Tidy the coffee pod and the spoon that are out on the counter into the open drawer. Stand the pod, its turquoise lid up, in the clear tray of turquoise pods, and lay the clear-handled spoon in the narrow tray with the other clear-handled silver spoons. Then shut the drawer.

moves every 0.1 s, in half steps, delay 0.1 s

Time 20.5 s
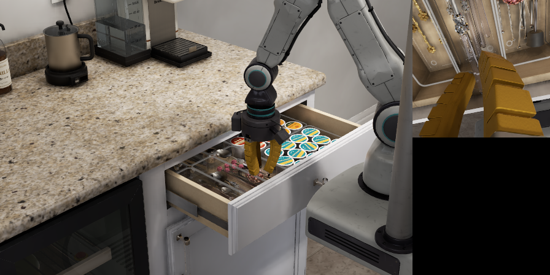C528 R521711598500600500571500570015e551591588

R485550520
R491542514
R496538505
R499534502
R501532503500500500510
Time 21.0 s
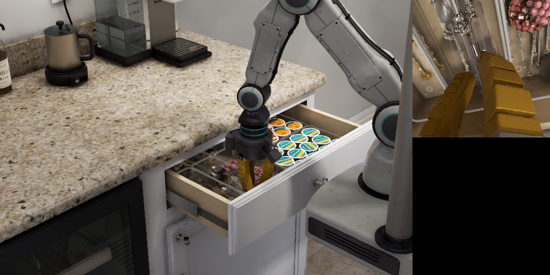C528 R518722601500600500571500570015e542598593

R501520503500500500507
hold
hold
hold
hold
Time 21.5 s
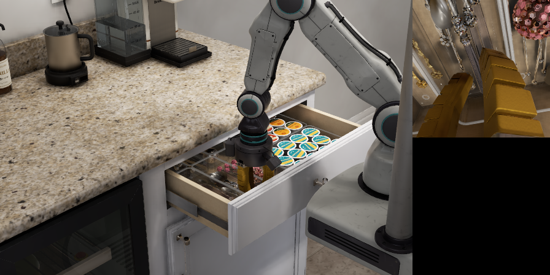C528 R518725601500600500571500570021e539602594

hold
hold
R502462501
R502424501500502500479
R502402501500508500500
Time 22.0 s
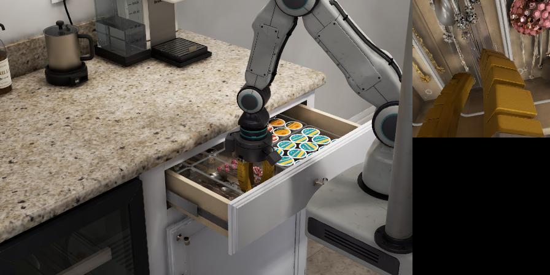C528 R518717601500600500572500570021e545596592

R501400496500518500500
R507408475500526500500
R514426448499532497500
R519458422499532497500
R521486404500530500500
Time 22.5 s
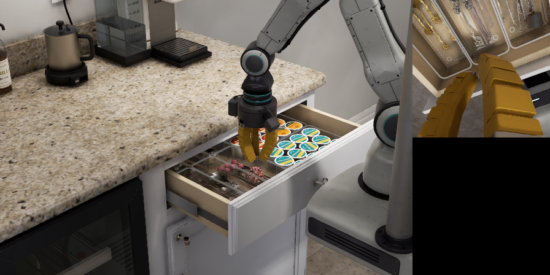C528 R521696590500600500586500551002e563584581

R523500398500528500500
R525504398500526500500
R521514404500526500500
R519530414500526500500
R513556445500516500500
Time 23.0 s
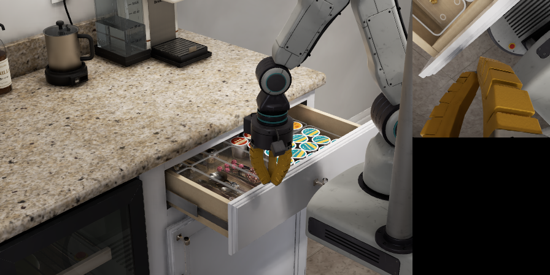C528 R527699563500600500596500527001e565583569

R503576478
R499580497
R499568504500500500500
R501540504
hold
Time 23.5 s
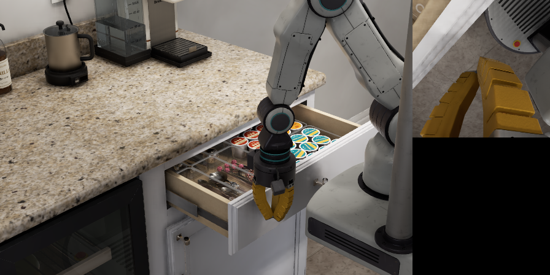C528 R527716561500600500597500525001e548592565

hold
hold
R487500514499500504500
R474500527499500508500
R467500535498500512500
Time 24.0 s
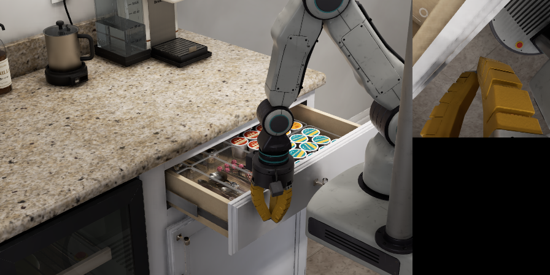C528 R524716563497600500597503525001e547592567

R463500540499500516500
R456500548500500523500
R444500557501500528500
R444500559503500528500
R444500559505500529500
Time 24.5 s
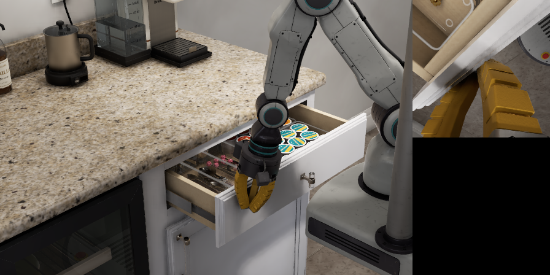C528 R511716576476597501594523525000e545593575

R445498559507500530500
R445498559508502530500
R444498559509502529500
R443498561512500527500
R443496561514502528500
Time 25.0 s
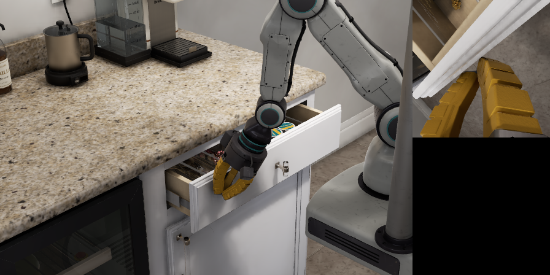C528 R498716589453588508586543527001e541597582

R444496557512502527500
R456498546511502518500
R470498536507502511500
R480498527
R483500524502500501500
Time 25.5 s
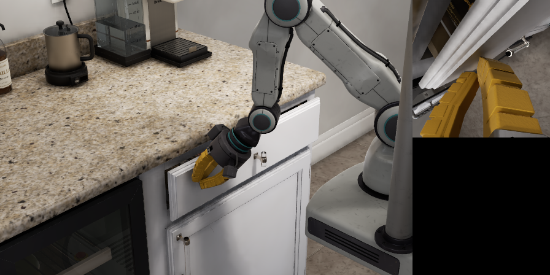C528 R485716601438577516577556530001e535603588

R483500524503500499500
R484500522
R491500514
R500500506500500500500
hold
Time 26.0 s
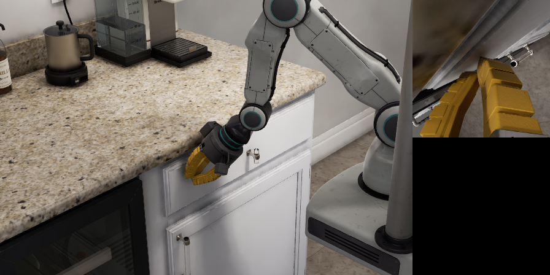C528 R482716605439577517578555531001e535604590

hold
R521496482496500494540
R544490460492498487540
R556476448489498482540
R554462447488500481540
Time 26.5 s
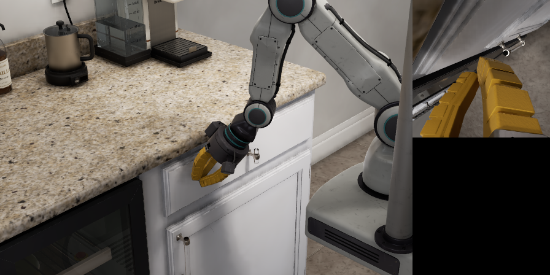C528 R488714599444582514581551530005e537601588

R548458453489498482540
R538466464493498485540
R520482479494500492534
R506494494499500497500
R500500500
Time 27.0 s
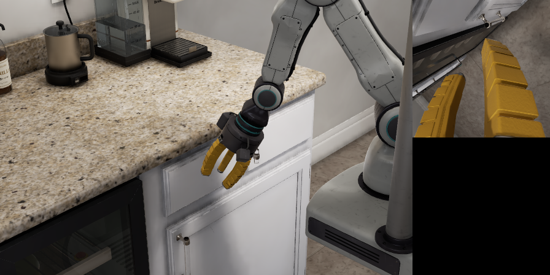C528 R497706590454588508587542527051e550591581

hold
hold
hold
hold
hold
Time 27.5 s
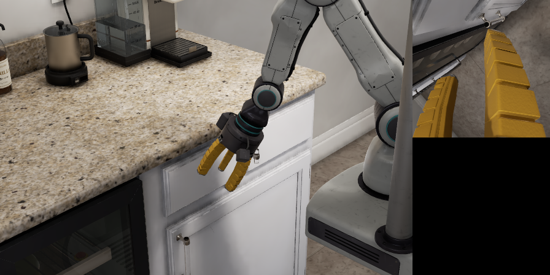C528 R497706590454589508586542527061e550591581

hold
hold
hold
hold
hold
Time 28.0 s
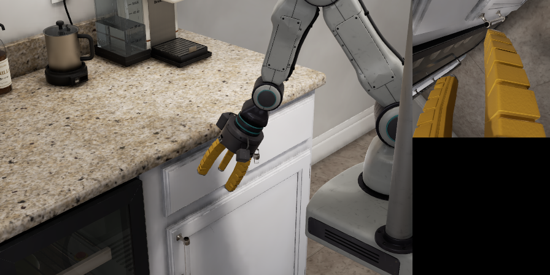C528 R497706590454589508586542527061e550591581

done
